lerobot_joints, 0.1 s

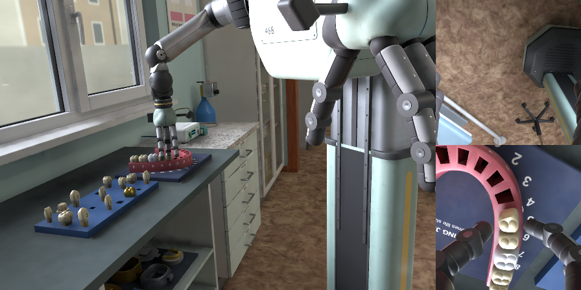R joints 73 107 -102 119 -63 -10 26, 248 -534 89, 0 -1 -100, 28 96 -1, 30, tips 0 -25 145, 23 94 135, 0 23 147, -23 93 137. L joints 2 129 -9 130 -59 26 -137, 353 433 313, 0 0 -100, 0 -100 0, 126, tips 0 76 145, 23 -74 147, 0 -74 147, -23 -74 147. Torso joints 781. Base. Camera 613 668 403, -41 -88 -24, -90 43 -7
{"right_j1.pos": 73.2, "right_j2.pos": 106.6, "right_j3.pos": -102.0, "right_j4.pos": 119.5, "right_j5.pos": -62.9, "right_j6.pos": -9.7, "right_j7.pos": 26.1, "right_grip.pos": 24, "right_thumb_x.pos": 0.0, "right_thumb_y.pos": -24.8, "right_thumb_z.pos": 145.4, "right_index_x.pos": 23.0, "right_index_y.pos": 94.4, "right_index_z.pos": 135.5, "right_middle_x.pos": 0.0, "right_middle_y.pos": 23.3, "right_middle_z.pos": 146.9, "right_ring_x.pos": -23.0, "right_ring_y.pos": 92.8, "right_ring_z.pos": 136.8, "left_j1.pos": 2.4, "left_j2.pos": 129.4, "left_j3.pos": -9.0, "left_j4.pos": 130.2, "left_j5.pos": -58.5, "left_j6.pos": 25.8, "left_j7.pos": -136.5, "left_grip.pos": 100, "left_thumb_x.pos": 0.0, "left_thumb_y.pos": 75.7, "left_thumb_z.pos": 144.9, "left_index_x.pos": 23.0, "left_index_y.pos": -74.1, "left_index_z.pos": 146.5, "left_middle_x.pos": 0.0, "left_middle_y.pos": -74.1, "left_middle_z.pos": 146.5, "left_ring_x.pos": -23.0, "left_ring_y.pos": -74.1, "left_ring_z.pos": 146.5, "t1.pos": 781.3, "forward.pos": 0.0, "left.pos": 0.0, "turn_left.pos": 0.0}

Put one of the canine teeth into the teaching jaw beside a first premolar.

{"right_j1.pos": 74.1, "right_j2.pos": 104.0, "right_j3.pos": -97.8, "right_j4.pos": 120.1, "right_j5.pos": -67.9, "right_j6.pos": -8.5, "right_j7.pos": 27.3, "right_grip.pos": 25, "right_thumb_x.pos": 0.0, "right_thumb_y.pos": -25.3, "right_thumb_z.pos": 145.4, "right_index_x.pos": 23.0, "right_index_y.pos": 101.0, "right_index_z.pos": 130.8, "right_middle_x.pos": 0.0, "right_middle_y.pos": 24.1, "right_middle_z.pos": 146.9, "right_ring_x.pos": -23.0, "right_ring_y.pos": 101.3, "right_ring_z.pos": 130.1, "left_j1.pos": 2.1, "left_j2.pos": 129.4, "left_j3.pos": -8.8, "left_j4.pos": 130.1, "left_j5.pos": -58.5, "left_j6.pos": 25.8, "left_j7.pos": -136.5, "left_grip.pos": 100, "left_thumb_x.pos": 0.0, "left_thumb_y.pos": 75.7, "left_thumb_z.pos": 144.9, "left_index_x.pos": 23.0, "left_index_y.pos": -74.1, "left_index_z.pos": 146.5, "left_middle_x.pos": 0.0, "left_middle_y.pos": -74.1, "left_middle_z.pos": 146.5, "left_ring_x.pos": -23.0, "left_ring_y.pos": -74.1, "left_ring_z.pos": 146.5, "t1.pos": 781.2, "forward.pos": -0.1, "left.pos": 0.1, "turn_left.pos": 0.0}
